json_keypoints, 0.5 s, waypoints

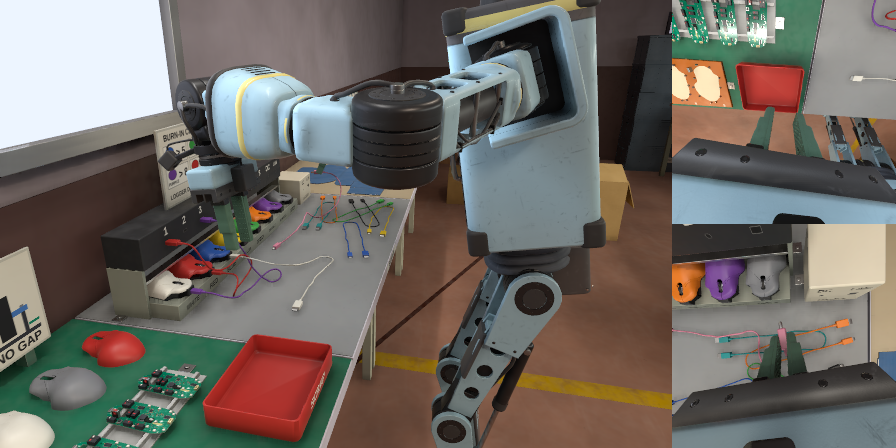R 523 -413 143, 41 7 -91, 17 -99 0, 10. L 406 443 247, -14 2 -99, -17 -99 0, 28. Base. Camera 83 1078 526, 24 -91 -35, -97 -25 -1
{"right": {"points": [473.2, -421.4, 251.9, 520.2, -398.0, 143.0, 525.3, -427.3, 143.0]}, "left": {"points": [422.9, 440.3, 366.1, 401.6, 419.3, 247.4, 409.6, 466.4, 247.3]}, "base": [0.0, 0.0, 0.000]}

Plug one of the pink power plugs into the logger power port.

{"right": {"points": [497.1, -453.7, 186.4, 547.4, -443.0, 77.5, 547.4, -463.0, 77.4]}}
